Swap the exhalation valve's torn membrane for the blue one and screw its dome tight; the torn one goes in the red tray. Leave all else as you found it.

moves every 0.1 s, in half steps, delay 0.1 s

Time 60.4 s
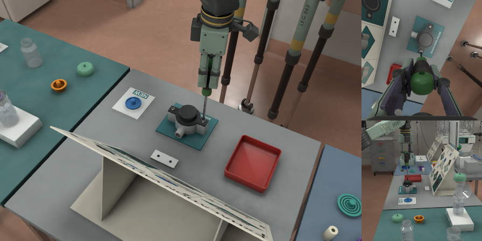C551 R521628391498600501492499600031e487592469

R500504500500388500500
R500504500500388500500e499498505
R500504500500394500500e499498505
R498504501500434500500
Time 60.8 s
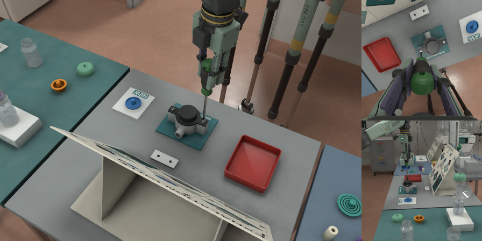C551 R521628391498600500423498564031e487592470

R500504500500474500500
hold
hold
R500494500
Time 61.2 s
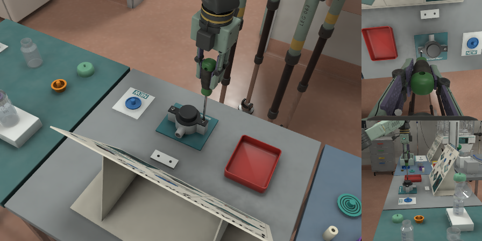C551 R521628391498600499416498555031e486593470

R500486500500502500500
R500484500500514500500
R500488500500530500500
R499488498500552500500
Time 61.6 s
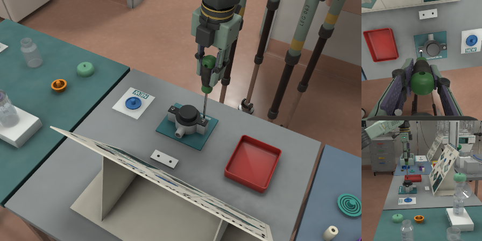C551 R521625391498600500423498564031e487591470

R499484498500576500500
R500482500500594500500
R500480500500606500500
R493484504500610500500e511470514
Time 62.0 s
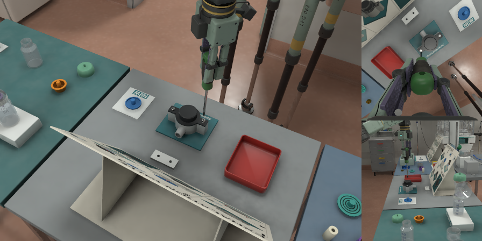C551 R521621391498600501478498598031e490583471

R485488507499612498500e503484517
R477494512497614499500e497490523
R472498515497612499500e491500524
R470500516499612498500e491502524
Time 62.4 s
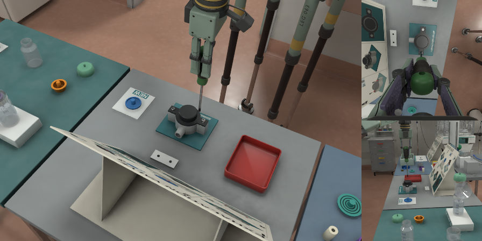C551 R517620393499600501558500582031e490581476

R470500516499612498500e490506522
R470500516500614500500e494500525
R470500516500614500500e492504521
R470500516502614499500e495502522
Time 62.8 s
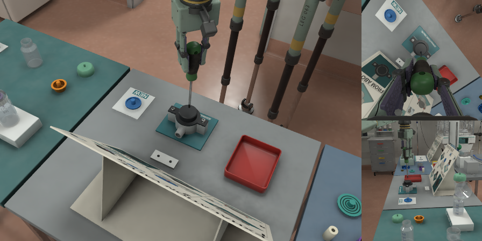C551 R510620396500600500599500512031e488581481

R470500516501612497500e492506521
R470498516500612500500e498494527
R472498515502612499500e495500522
R475502513502610499500e498498520
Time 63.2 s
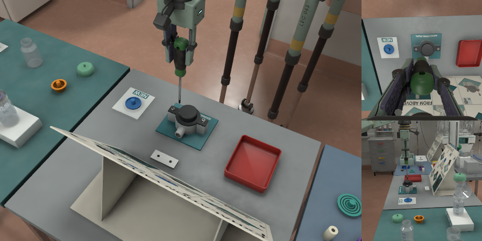C551 R504620400502600500574499433031e487581486

R477508512502610499500e494506518
R486514508500612500500e493508516
R495520503500612500500e492514510
R498524501500602500500e496506509
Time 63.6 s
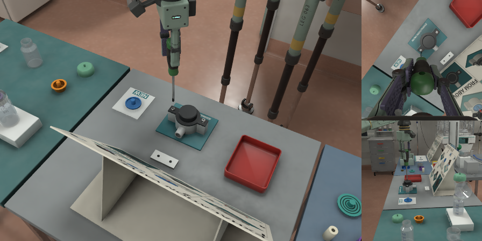C551 R501623401501600498502498400031e486583489

R500522500500588500500e493516504
R501514502500564500500e494514501
R501510502500542500500e497506502
R500504500500522500500e500496504
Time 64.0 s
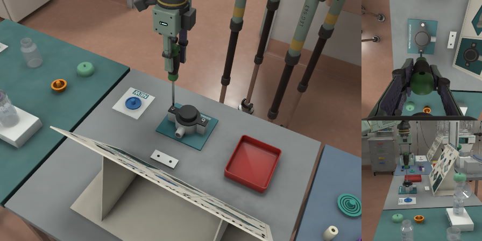C551 R501626401500600498454498411031e485585490

hold
hold
R499510498
R499518498500492500500
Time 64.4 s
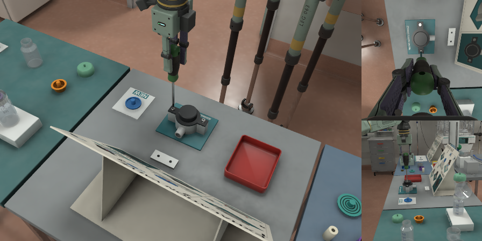C551 R501627401500600498450498413031e485585490

R499516498499456498500
R499506498500424500500
R500504500500438500500
hold
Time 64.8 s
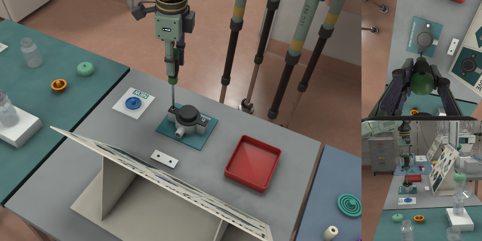C551 R501629401501600498486499401031e483589488

hold
hold
R499504498500454500500
R499504498500410500500
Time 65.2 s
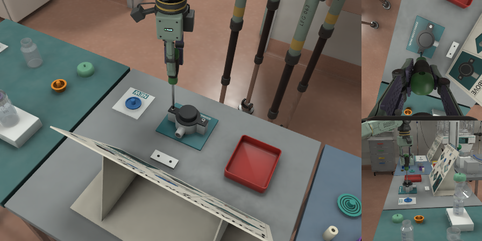C551 R501629401502600498501498400031e482590488

R500504500500392500500
R502504499500390500500e498512492
R502504499500388500500
R500504500500390500500e502494496
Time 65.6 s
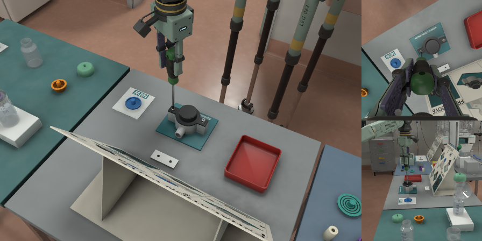C551 R501629401502600500572499431031e482594485

R500504500500390500500
R500504500500390500500e502496499
R500504500500390500500e502496499
R501504502500390500500e500502496
